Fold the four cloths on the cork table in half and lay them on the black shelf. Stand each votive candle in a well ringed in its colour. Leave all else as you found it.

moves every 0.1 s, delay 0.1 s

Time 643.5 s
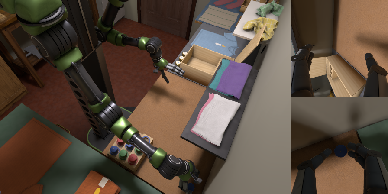C554 R555753308532588466428499430041t500471645i512528647m488529647e460688372 L543726456572554458453584528126t500575645i512425647m488426647e436687518

hold
hold
R499500501
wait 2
R499502502t500495500i500505500m500505500
R499506502500500499500
R499510501m500504500
R500513501
R500514501
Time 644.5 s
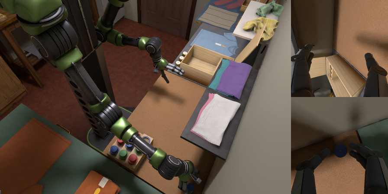C554 R555754308533588466428500430049t500466645i512532647m488533647e460689372 L543726456572554458453584527126t500575645i512425647m488426647e436687517

R500514502
R500513502
R500511502
hold
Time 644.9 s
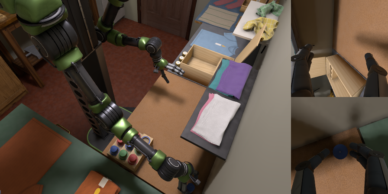C554 R555759308533588466428500430050t500466645i512533647m488533647e461688371 L543726456572554458453584528126t500575645i512425647m488426647e436687517

hold
R499501502
hold
hold
hold
